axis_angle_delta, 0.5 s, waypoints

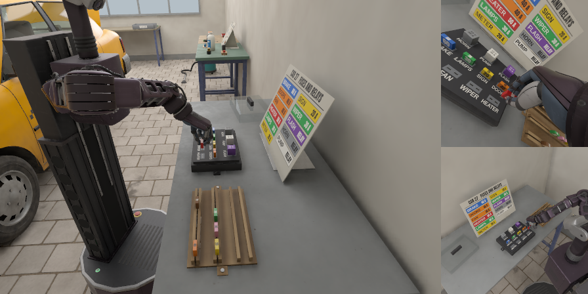R 450 -49 104, 0 -1 -100, 96 28 0, 4, tips 12 30 105, 20 46 105, 5 47 105, -8 35 48, -18 35 43. Base. Camera 699 -754 526, -22 83 -51, 97 24 -2

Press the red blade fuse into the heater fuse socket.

position: -0.5 0.9 -2.8; rotation: 0.62 0.34 0.71 0.3; gripper: 0.0; thumb: 0.1 1.3 -0.4; index: -0.2 -0.7 -0.3; middle: -0.1 -0.7 -0.3; ring: 0.0 -0.1 0.0; little: 0.0 0.0 0.0
base: 0.0 0.0 0.0
